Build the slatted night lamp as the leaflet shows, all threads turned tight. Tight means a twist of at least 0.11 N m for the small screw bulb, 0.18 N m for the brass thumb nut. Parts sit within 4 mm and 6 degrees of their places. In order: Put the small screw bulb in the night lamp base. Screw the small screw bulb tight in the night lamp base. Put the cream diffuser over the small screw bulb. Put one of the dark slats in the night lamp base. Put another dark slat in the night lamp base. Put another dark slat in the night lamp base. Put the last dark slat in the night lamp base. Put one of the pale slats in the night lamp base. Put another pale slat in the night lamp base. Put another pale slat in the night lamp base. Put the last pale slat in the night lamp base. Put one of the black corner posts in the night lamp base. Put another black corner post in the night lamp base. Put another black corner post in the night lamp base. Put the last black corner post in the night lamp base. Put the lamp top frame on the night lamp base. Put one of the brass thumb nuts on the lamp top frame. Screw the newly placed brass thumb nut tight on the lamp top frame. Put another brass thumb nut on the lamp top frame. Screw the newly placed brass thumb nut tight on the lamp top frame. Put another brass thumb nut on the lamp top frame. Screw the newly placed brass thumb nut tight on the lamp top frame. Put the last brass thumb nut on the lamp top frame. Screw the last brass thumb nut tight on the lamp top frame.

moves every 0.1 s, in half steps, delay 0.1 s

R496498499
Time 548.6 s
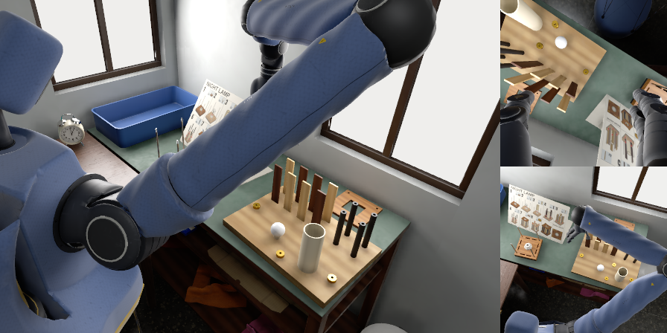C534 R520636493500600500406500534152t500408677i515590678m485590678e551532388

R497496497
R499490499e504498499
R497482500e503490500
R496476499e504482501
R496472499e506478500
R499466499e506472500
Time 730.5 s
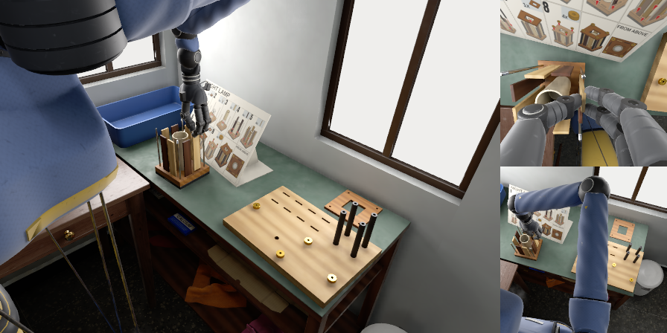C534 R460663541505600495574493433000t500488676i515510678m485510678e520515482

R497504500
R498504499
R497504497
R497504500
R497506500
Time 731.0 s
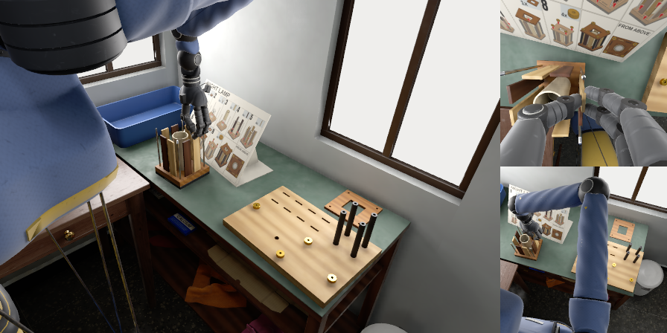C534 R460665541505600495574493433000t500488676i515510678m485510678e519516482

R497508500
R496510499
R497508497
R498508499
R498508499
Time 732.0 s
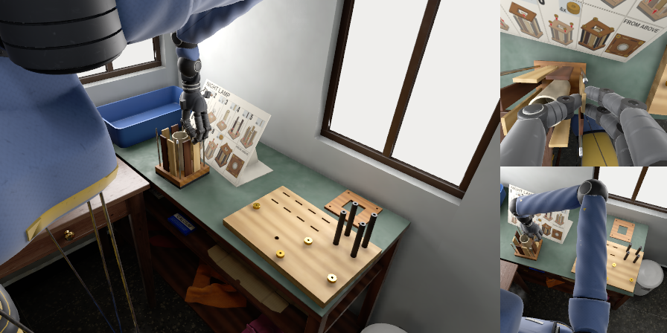C534 R460670541505600495574493433000t500488676i515510678m485510678e519520483

hold
R498498499
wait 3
R497498500t500516493i500488495m500487495
Rt500507497i500495498m500495498
Rt500499500i500501500m500501500
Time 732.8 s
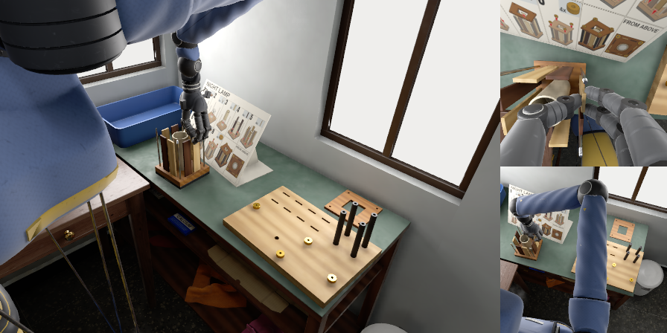C534 R460670541505600495574493433002t500487676i515511678m485511678e519520483

Rt500498500i500502500m500502500
Rt500497500i500503500m500503500
Rt500496500i500504500m500503500
Rt500494500i500506500m500507500
Ri500505500
Rm500504500
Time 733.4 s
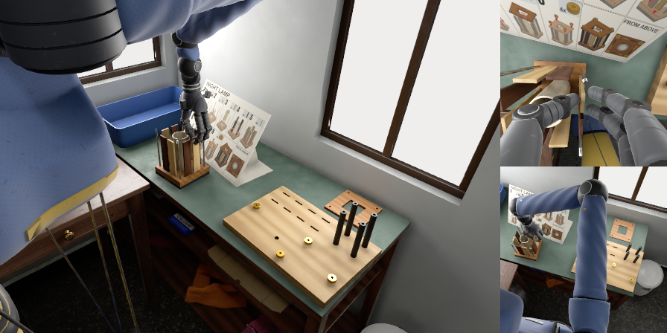C534 R460670541505600495574493433014t500481677i515517678m485517678e519520483

hold
Ri500501500
R497484500
R497470500
R498464499
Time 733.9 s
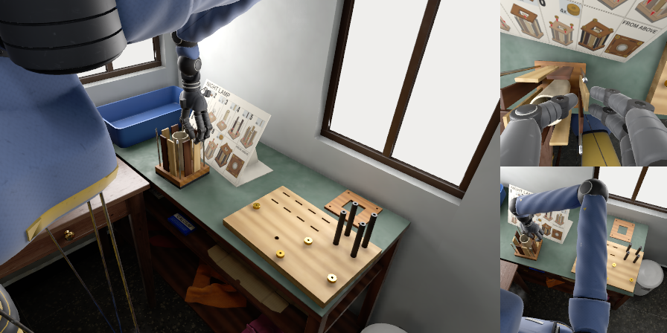C534 R460667541505600496574493433018t500479676i515519678m485519678e519518482

R497470497
R496480499
hold
hold
hold
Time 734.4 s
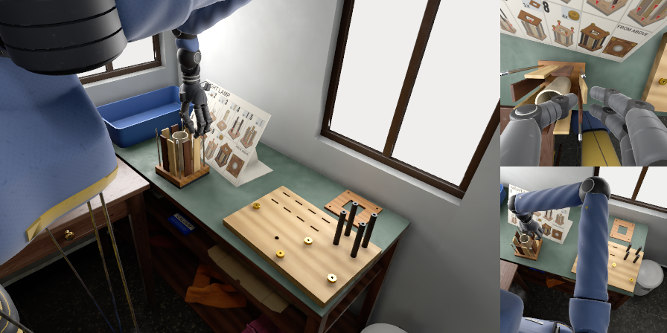C534 R460663541505600496574493433018t500479676i515519678m485519678e520515482

hold
R500468497t500495500i500505500m500505500
R507440492
R536434470500502500500
R571446445
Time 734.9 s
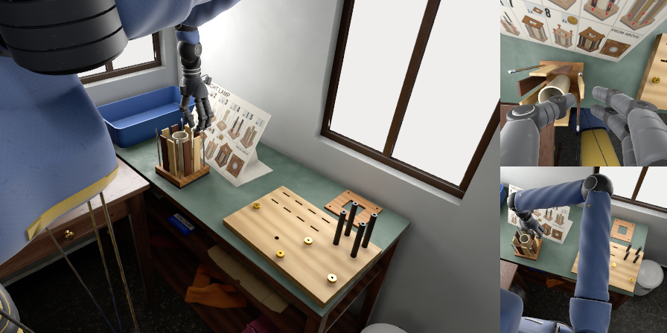C534 R462655540505600496574493433026t500475677i515523678m485523678e522511480

R594472427499504502500e585470428
R604498421499504502500e588486422
R607512418500504500500e586496418
R606510419500504500500
R603508420500504500500
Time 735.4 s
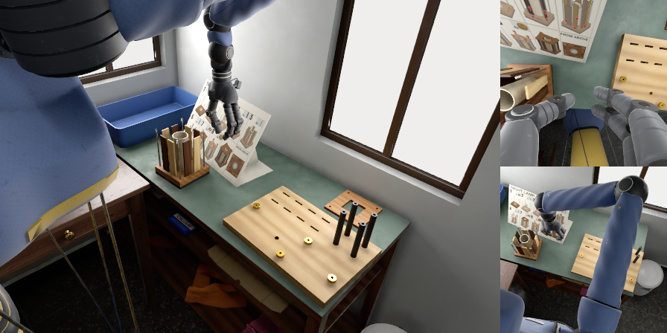C534 R489652519504600496572494430027t500474677i515524678m485524678e544503460

R604510418500506500500
R603510420e567500407
R607510418498504499500e561496405
R604510418498504499500e559498398
R604510418500504500500e554508397
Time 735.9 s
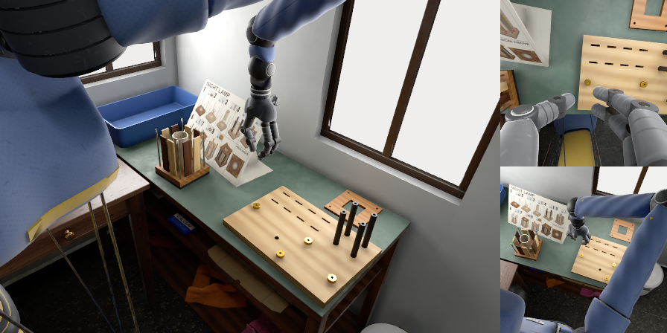C534 R519655497504600496569495428027t500474677i515524678m485524678e564502434

R605508421500504500500e549508397
R606510419500504500500e544506393
R604510418498504499500e537508395
R604508418498506499500e533508394
R605508421e528508397
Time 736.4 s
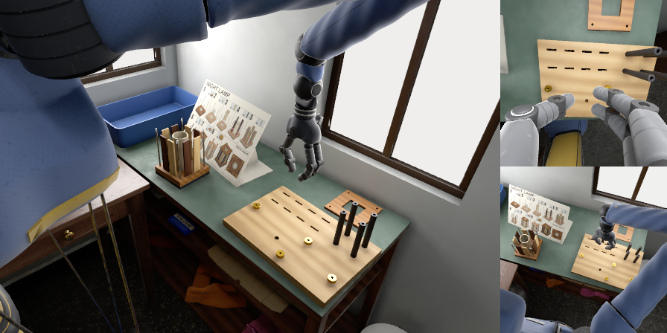C534 R551659473503600496565495424027t500474677i515524678m485524678e579503398

R605510421501504498500e522510400
R594518428501504498500e522538398
R586526434501504498500e523574388
R560534451e515582421
R529536475498502499500e508566460
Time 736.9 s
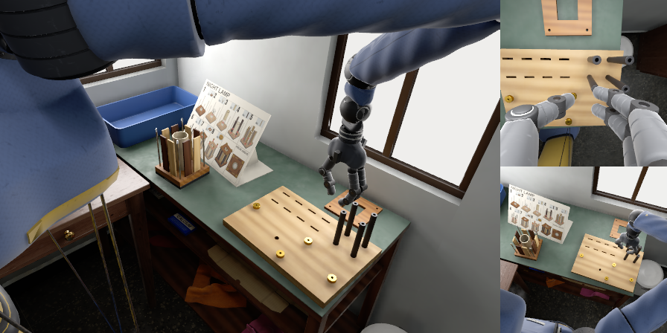C534 R575664455502600497563496422028t500474677i515524678m485524678e584511374

R508524494e503538490
Re501516496
hold
R496496499
R498498499
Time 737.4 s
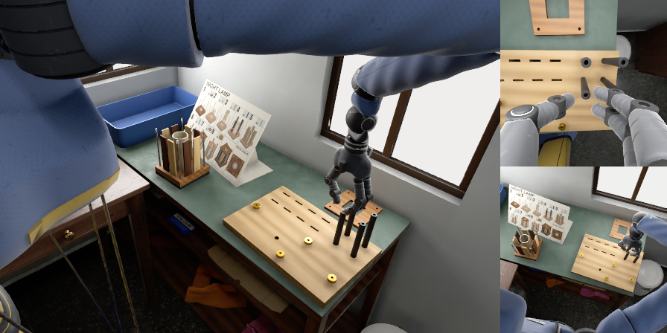C534 R577669453503600496563495422028t500474677i515524678m485524678e585520368

R497516497e501524498
R496532499e501546498
R497538500
R497532500
R497516500e498540487
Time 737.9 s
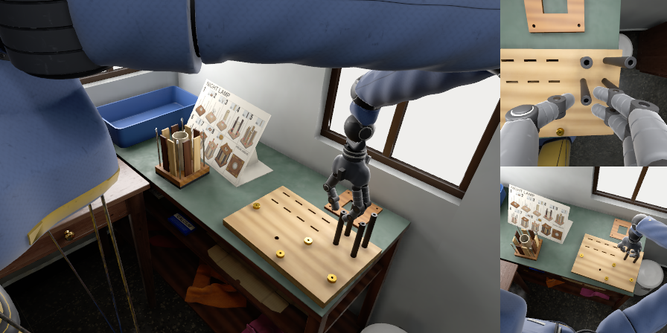C534 R577676453503600496563495422028t500474677i515524678m485524678e585526369

R496504499501500498500
hold
hold
Rt500503500i500496500m500496500
Rt500505500i500494500m500495500
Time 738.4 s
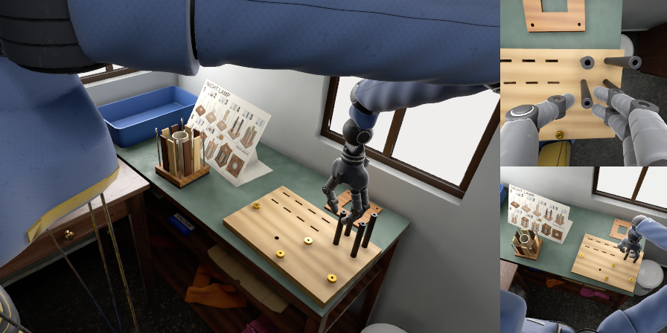C534 R577678453503600496563495422026t500475676i515524678m485524678e585531367

Rt500505500m500495500
Rt500505500i500494500m500494500
Rt500505500i500494500m500494500
Rt500505500i500494500m500494500
Rt500505500i500494500m500494500
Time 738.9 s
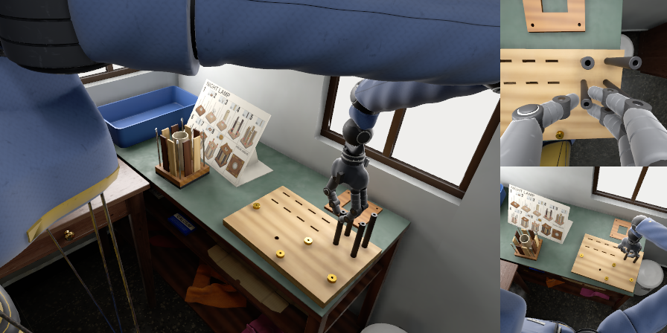C534 R577678453503600496563495422011t500482676i515515678m485516678e585531367

Rt500505500i500494500m500494500
Rt500499500i500499500m500494500
Rt500502499i500497499m500497499
Rt500506497i500495497m500495497
Rt500511496i500492496m500494496
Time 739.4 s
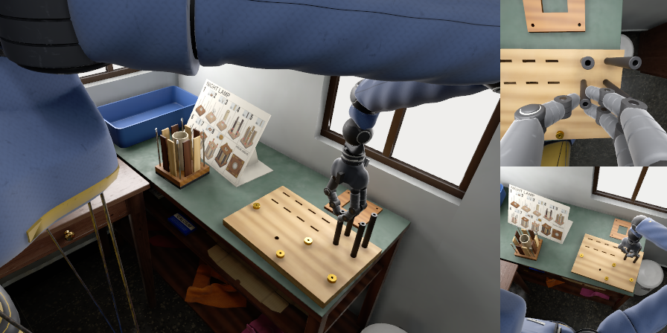C534 R577678453503600496563495422006t500483677i515512679m485511679e585531367

R498494499t500508497i500494497m500495497
R498480499
R497462500
R497444500m500494498
R496432499
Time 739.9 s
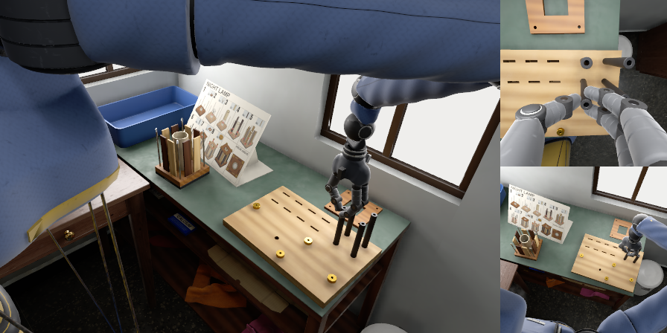C534 R577673453503600496563495422003t500485676i515510678m485512678e585529366

R496418499t500508497i500495498
R497406500t500509497i500494498m500493497e499460483
R499400502t500510496i500493498m500492497e498458480
R497402500e497462482
R497404500i500493497e497466482
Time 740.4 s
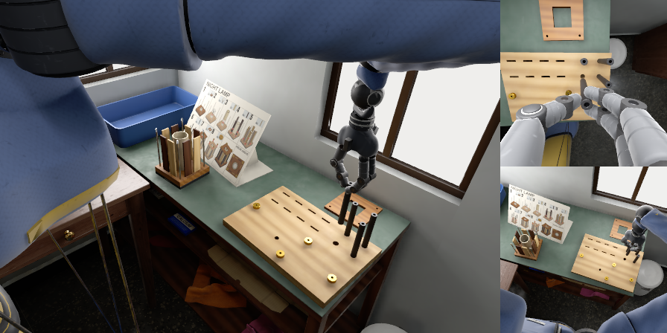C534 R577647453503600497563495422002t500486676i515510678m485512678e585518357

R497406500e496466489
R497428500
R497450500
R497472500
R497488500
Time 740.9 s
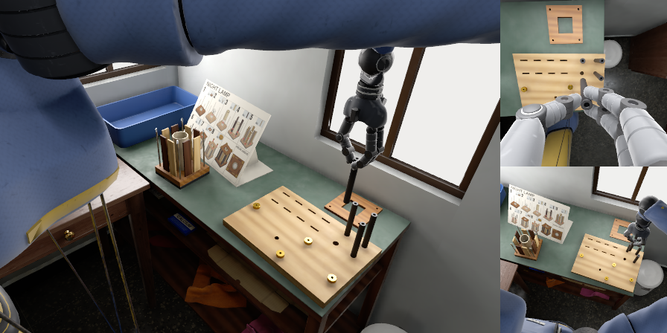C534 R577631453503600497563495422002t500486676i515509678m485512678e584512354

hold
hold
R473494513500502500500
R446492530500506500500e501490535
R417488545500510500500e497468568
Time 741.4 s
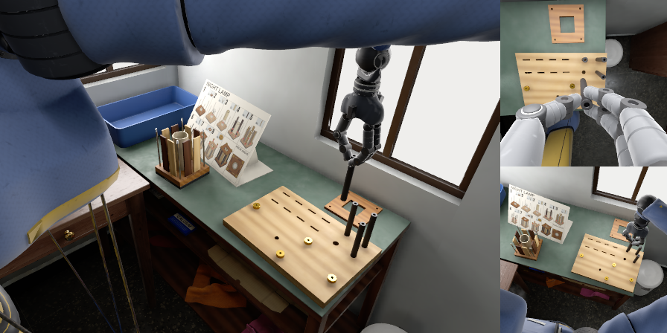C534 R572630456503600496561495421002t500486676i515509678m485512678e584510359

R398486555500512500500e494464584
R386486563500514500500e494480590
R384486561499516502500e493494591
R384486561499516502500e489490596
R384486561500514503500e482492601
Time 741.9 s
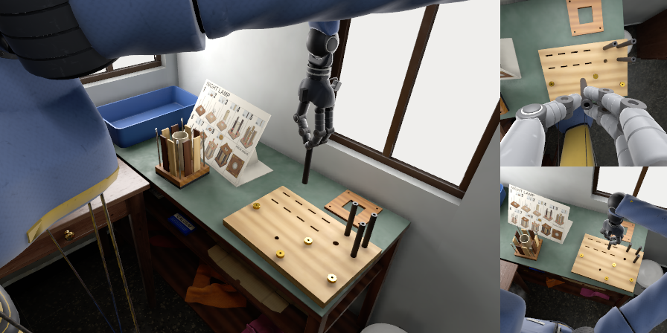C534 R543627473503600495550495413002t500486676i515509678m485512678e581503385

R383486563500514503500e478496602
R384486561499514502500e473498606
R383486563502514501500e467496603
R384486564502514501500
R386486563500516503500
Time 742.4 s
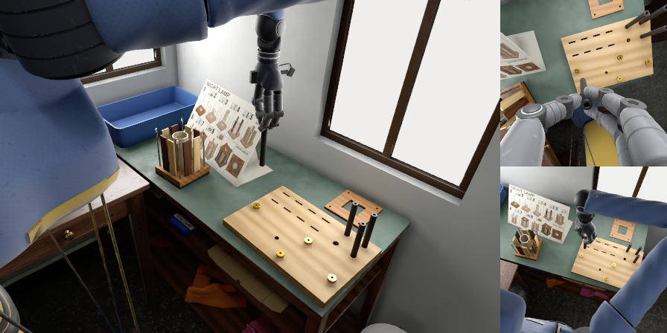C534 R515624489502600495539495408002t500486676i515509678m485512678e575501410

R386486563500516503500
R384486561500514500500e446498603
R383486563500514500500e441496602
R386486563502514501500e434488596
R387488561502514501500e425468591
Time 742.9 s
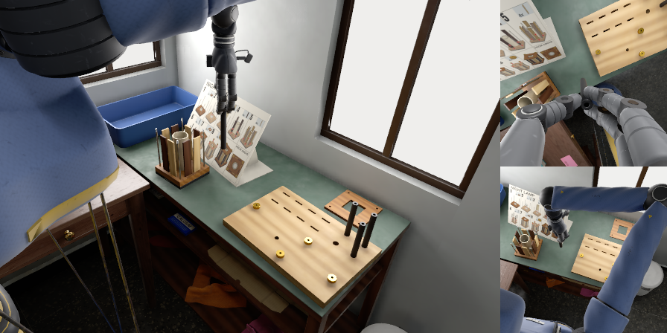C534 R484621506501600495525495403002t500486676i515509677m485512678e560500440

R387488561502514501500e419474589
R387488561502514501500e421490583
R391502557500516503500e414482579
R401514555502516501500e416490573
R431526538502512501500e446516551
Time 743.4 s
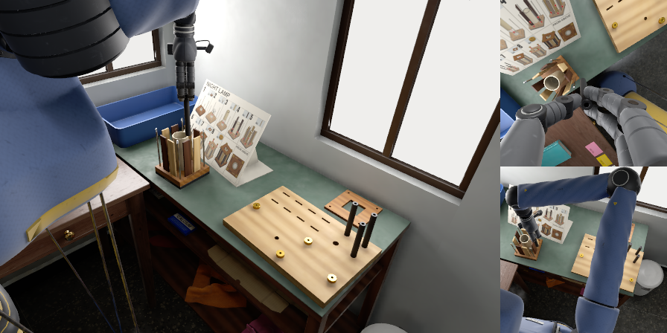C534 R454620523500600495511495401002t500486676i515509677m485512678e536493465

R464532517502508501500
R488522505
hold
hold
hold
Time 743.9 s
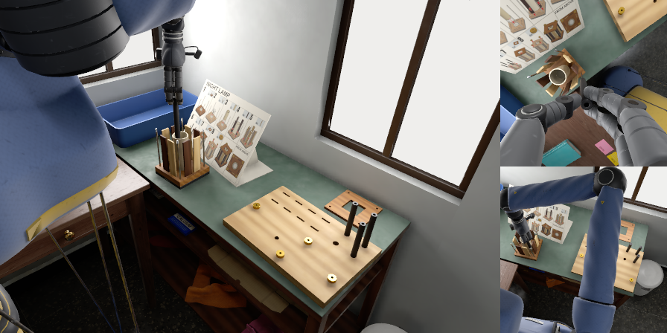C534 R447626527499600495506495400002t500486676i515509677m485512678e528496473

hold
R494502500
R496506502
R497506500
R498506499
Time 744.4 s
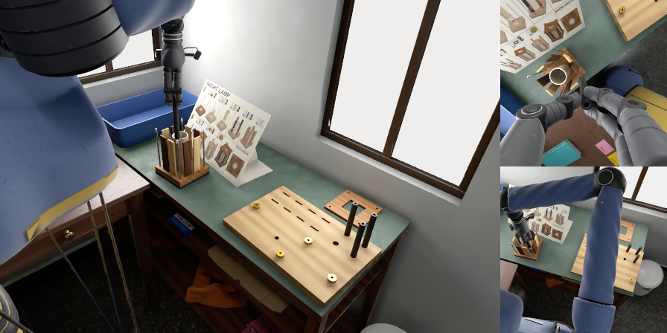C534 R447627527499600495506495400002t500486676i515509677m485512678e528497473

R498504499
R496504499
R496504499
R496506499
R497506500
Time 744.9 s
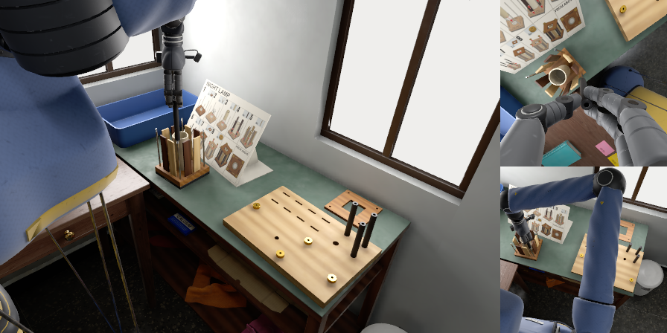C534 R447629527499600495506496400002t500486676i515509677m485512678e528498473

R498506499
hold
hold
hold
R496522499
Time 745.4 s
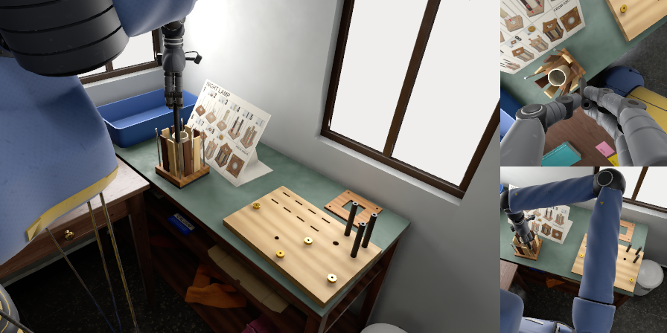C534 R447630527499600495506496400002t500486676i515509677m485512678e528499473

R496550499
R497568500
R497576500e498554511
R498582499e495554512
R497580497
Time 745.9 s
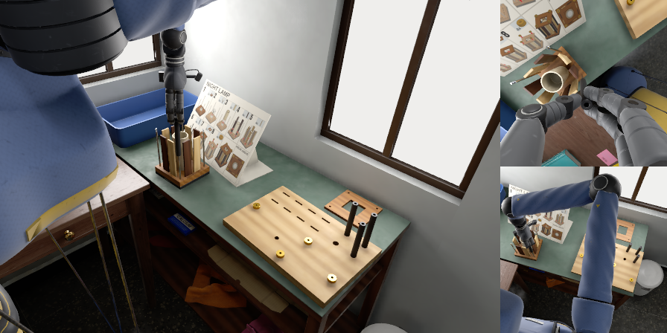C534 R447646527499600495506495400002t500486676i515509677m485512678e527509476

R496578499
R496576499
R498558499
R498540499
R498528499
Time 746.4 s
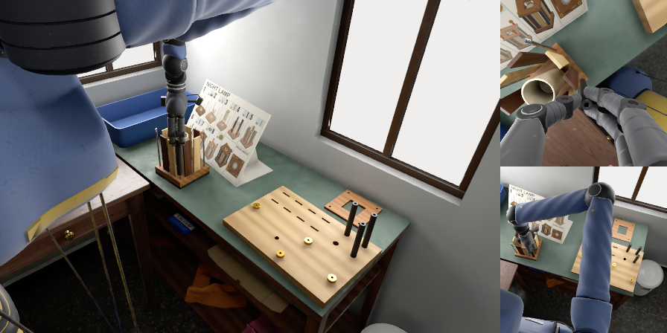C534 R447667527499600495506495400002t500486676i515509677m485512678e525525479

R498522499
R498512499
hold
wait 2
Rt500504498i500499499m500497498
Rt500495499i500509500m500506499
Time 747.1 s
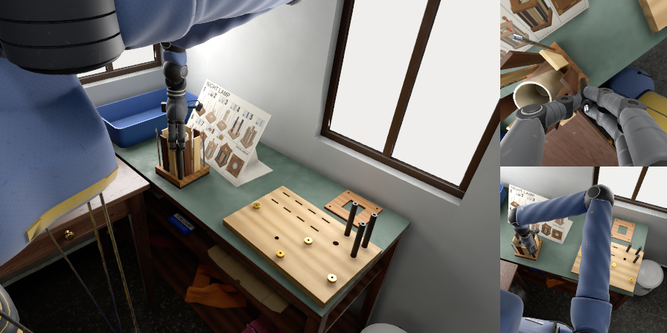C534 R447670527499600495506495400002t500486676i515509677m485512678e525528479

Rt500489500i500514501m500512500
Rt500488501i500515501m500512500
Rt500492501m500509501
Rt500497500i500504500m500503500
hold
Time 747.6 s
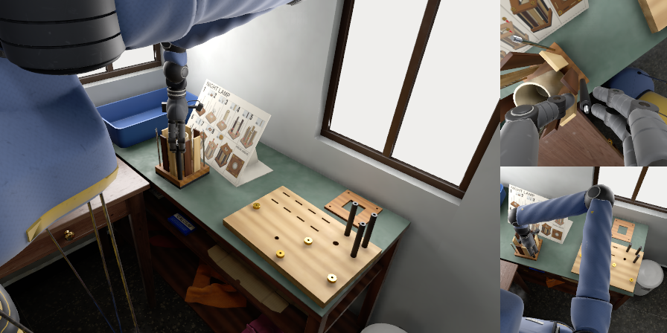C534 R447670527499600495506496400029t500474677i515525678m485525678e525528479

R497494500
R497470500i500499500e504478498
R500440497e512456492
R516410490500498500500e527438478
R541402480500496500500e542428463
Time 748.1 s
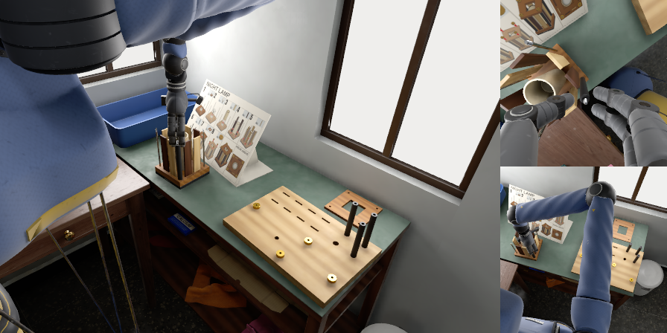C534 R448661527499600496507496400028t500474676i515524678m485525678e526523479

R577434463498488499500
R607476449497482500500
R622502444497480500500
R623508445500480500500e579484417
R620510442498480499500e569484419
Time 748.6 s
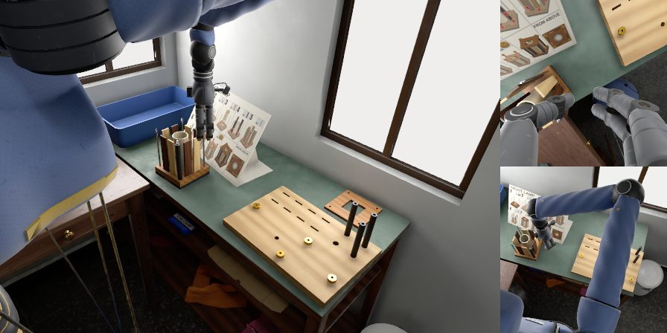C534 R474651515499600495520496402028t500474676i515524678m485524678e543510462

R618510443498480499500e566486417
R616508444500482497500
R620508442501482498500
R622510444500480500500
R622510444498480499500e549494413
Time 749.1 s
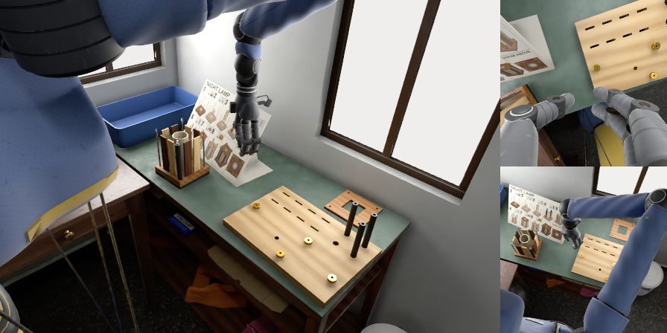C534 R511654498500600496540496408028t500474676i515524678m485524678e565506432

R622510444500482497500e543490413
R619510444500482497500e539496415
R619510444500480497500e538496409
R619508444501482498500e532498414
R616508444501482498500
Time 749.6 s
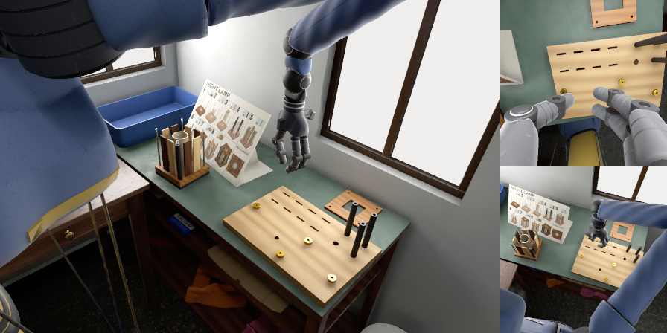C534 R541658484502600496554496416028t500474676i515524678m485524678e574504413

R619508447500482497500e528516416
R618508448500482497500e533554397
R621512445500482497500e535584380
R613518444500482497500e527596386
R604526449500482497500
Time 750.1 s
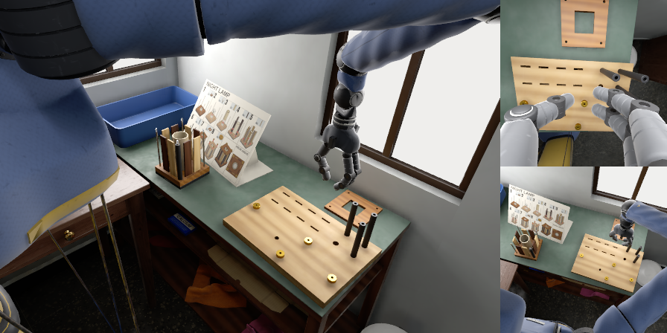C534 R575661469503600497568496427028t500474676i515524678m485524678e583513385

R571534466500488497500e508556454
R532534488
R507526495
hold
R496498499
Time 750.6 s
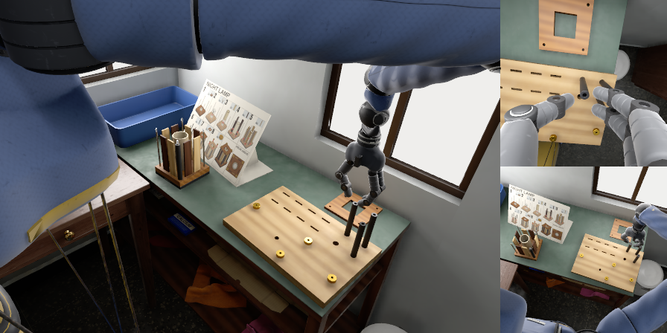C534 R588670463503600496573495432028t500474676i515524678m485525678e585526373

hold
hold
R497512500
R496530502
R496536502
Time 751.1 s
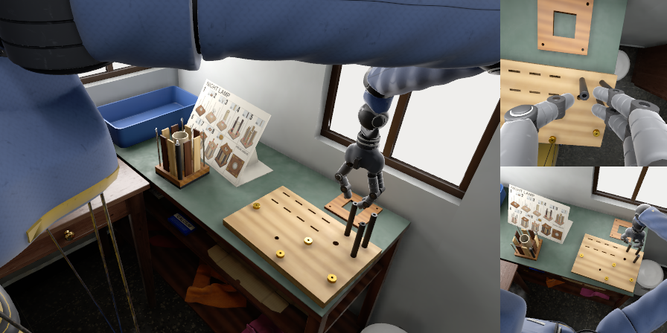C534 R588672463504600497573495432028t500474676i515524678m485525678e585527373

R496530502
R497518500
hold
hold
hold
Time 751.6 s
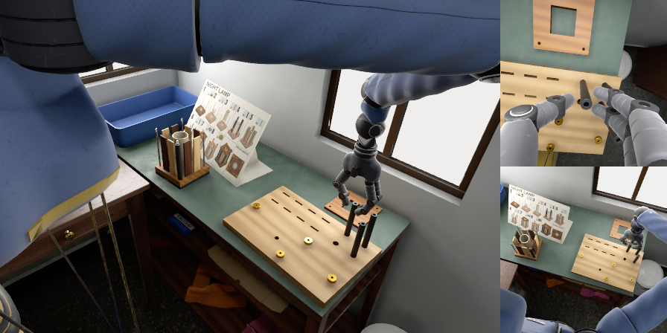C534 R588678463504600497573495432028t500474676i515524678m485525678e585530376

Rt500502500i500497500m500497500
Rt500504500i500495500m500495500
hold
Rt500504500i500495500m500495500
Rt500504500i500495500m500495500
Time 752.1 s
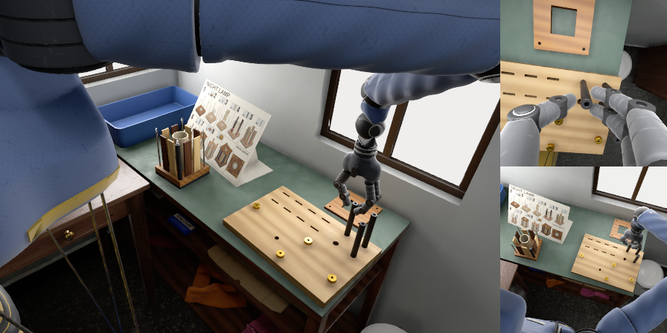C534 R588678463504600497573495432019t500478676i515519678m485520678e585530376

Rt500504500i500495500m500495500
Rt500504500i500495500m500495500
Rt500504500i500495500m500495500
Rt500504500i500495500m500495500
Rt500499500i500495500m500499500
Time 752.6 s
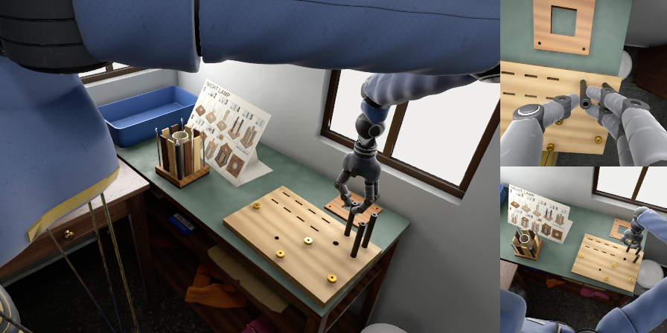C534 R588678463504600497573495432008t500483676i515513678m485513678e585530376

Rt500501499i500499499m500498499
Rt500505498i500497498m500496498
R496494499t500508497i500497498m500495498
R496480499
R496462499t500506498
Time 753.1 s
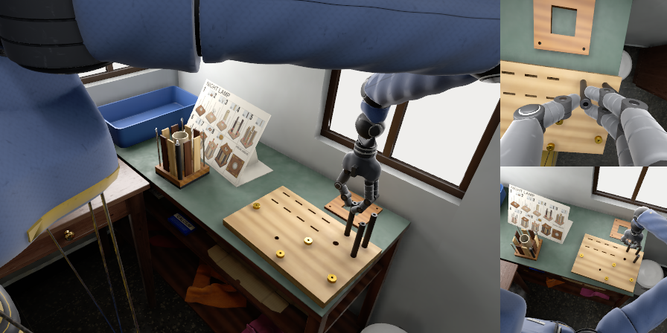C534 R588677463504600497573495432005t500484676i515511678m485512678e585530376

R497444500i500496498
R497430500e502468486
R496418499i500495498m500495498e500464484
R497406500e500460482
R497400500t500506498i500494498m500495498e499460483
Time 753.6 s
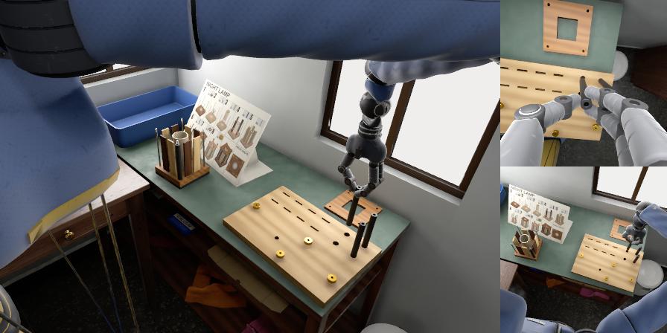C534 R588660463504600497573495432004t500485676i515511677m485511678e585523371

R497402500499500502500t500507497m500494498e498460480
R497404500t500508497i500493498e497466485
R497408500e498468487
R497428500e498474490
R497448500e498482496
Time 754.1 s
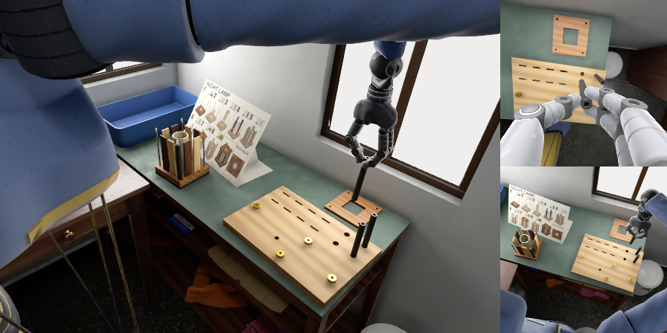C534 R588633463504600498573496432003t500485676i515511678m485510677e584510363

R497472500
Rt500505498i500495498m500497499
hold
hold
R475494513500496500500
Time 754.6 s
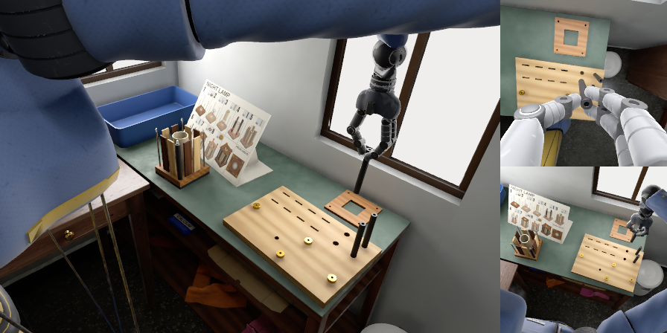C534 R588630463503600497573495432003t500485676i515511678m485511678e584509364

R448490530500490500500
R422488551498486499500
R404486566498484499500e493486579
R392486574500482500500e490482586
R391484572501482498500
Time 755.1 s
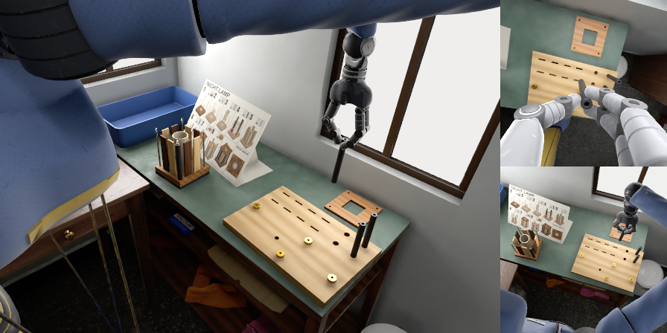C534 R570628475505600497580494440003t500485676i515511678m485511678e583507376

R388486573501480498500e478470600
R391486572500480500500e471460604
R391484575502480501500m500496498e468472602
R391486572502482501500t500507498i500494498m500495498e468488596
R391484572502482501500t500505498i500495498m500496498e462494599
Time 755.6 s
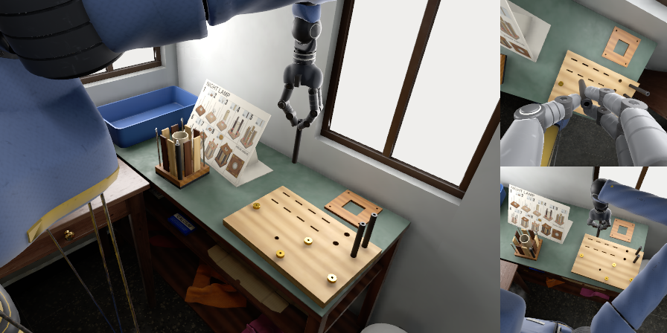C534 R538625498506600498590494458003t500485676i515511678m485510677e574497409

R392484571500480500500e459494597
R391486572500480500500e455492596
R388486573500482500500m500497499
R389486574502482501500
R389486574503480500500
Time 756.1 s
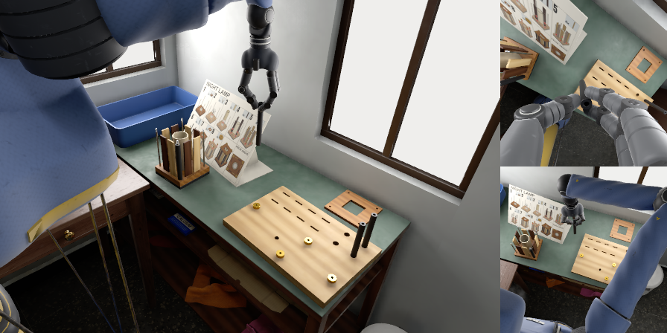C534 R509622518506600499596494474003t500485676i515511678m485510677e560495437

R391486572503480500500t500506498m500496499e436496590
R389484574503480500500t500505498e428494591
R391486572501480498500t500506498e423494587
R392492571500482500500
R396502569502480501500
